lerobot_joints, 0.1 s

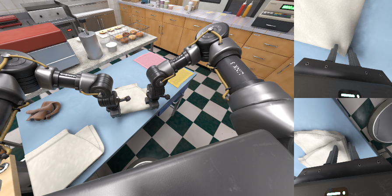R joints 99 17 -123 115 -58 -16 94, 483 -136 860, 21 4 -98, -98 -1 -21, 32. L joints 96 10 -116 110 -64 -16 -82, 483 78 860, 22 -3 -98, -98 0 -22, 32. Torso joints 733. Base. Head -14 52. Camera 123 -19 1423, 60 -15 -78, -25 -97 0
{"right_j1.pos": 99.3, "right_j2.pos": 16.9, "right_j3.pos": -122.7, "right_j4.pos": 115.2, "right_j5.pos": -57.9, "right_j6.pos": -16.5, "right_j7.pos": 93.8, "right_grip.pos": 30, "left_j1.pos": 95.7, "left_j2.pos": 9.6, "left_j3.pos": -116.2, "left_j4.pos": 110.0, "left_j5.pos": -64.2, "left_j6.pos": -15.7, "left_j7.pos": -82.0, "left_grip.pos": 29, "t1.pos": 733.5, "forward.pos": 0.0, "left.pos": 0.0, "turn_left.pos": 0.0, "pan.pos": -14.3, "tilt.pos": 51.7}

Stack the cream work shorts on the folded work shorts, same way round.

{"right_j1.pos": 99.3, "right_j2.pos": 16.6, "right_j3.pos": -122.9, "right_j4.pos": 115.2, "right_j5.pos": -58.2, "right_j6.pos": -17.5, "right_j7.pos": 94.1, "right_grip.pos": 28, "left_j1.pos": 95.7, "left_j2.pos": 9.7, "left_j3.pos": -116.3, "left_j4.pos": 110.0, "left_j5.pos": -64.0, "left_j6.pos": -16.6, "left_j7.pos": -82.1, "left_grip.pos": 27, "t1.pos": 733.4, "forward.pos": 0.0, "left.pos": 0.0, "turn_left.pos": 0.0, "pan.pos": -14.3, "tilt.pos": 51.7}
